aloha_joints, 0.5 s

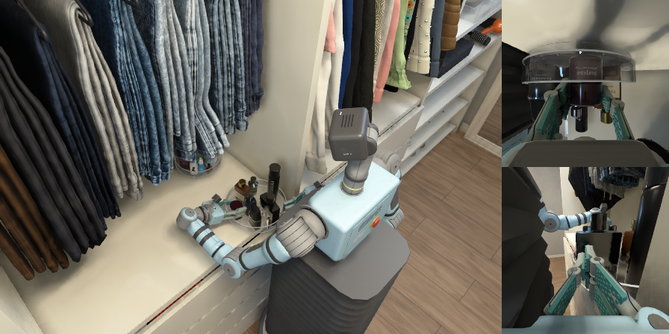R joints -22 10 112 101 -69 89, 263 -31 72, 29 96 4, 96 -29 0, 0. L joints 27 17 77 84 -107 98, 399 114 70, -13 -90 -41, 99 -14 0, 49. Torso joints 402. Camera -326 766 1377, 48 -47 -74, -69 -72 2
[0.469, 0.297, 1.336, 1.471, -1.860, 1.711, 0.41, -0.386, 0.171, 1.960, 1.769, -1.208, 1.552, 0.00, 0.402]

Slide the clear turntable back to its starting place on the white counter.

[0.498, 0.360, 1.358, 1.539, -1.881, 1.737, 0.52, -0.385, 0.172, 1.964, 1.759, -1.207, 1.560, 0.00, 0.402]
